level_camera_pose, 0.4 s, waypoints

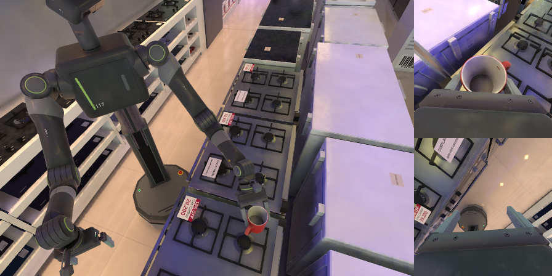R -445 756 186, 0 100 0, -91 0 -42, 110. L 128 851 309, 20 63 -75, -97 0 -26, 78. Camera 953, -6 75 66, 100 8 0
R389689296500600500409500458110 L532713327520563425403500474078

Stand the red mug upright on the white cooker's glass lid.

R389689297500600500409500458110 L537710368516563424402500478068
